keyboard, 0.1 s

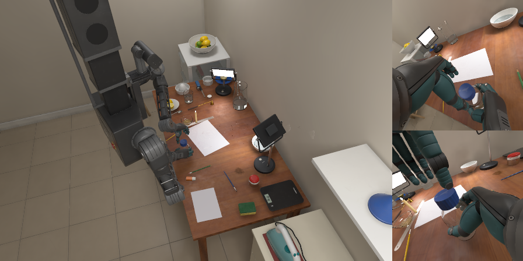R -185 1573 1354, 4 58 82, 100 0 -4, 60, tips 16 10 124, 22 83 125, 5 86 125, -11 84 122. L -185 1457 1354, 2 100 0, -61 1 -79, 80, tips 15 1 125, 21 -94 125, 4 -94 125, -12 -95 122. Base. Camera 2388, -5 72 69, 100 7 0

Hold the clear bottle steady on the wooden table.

R> x15 L> a1 f5 x1 index 0 2 0 middle 0 2 0 ring 0 1 0
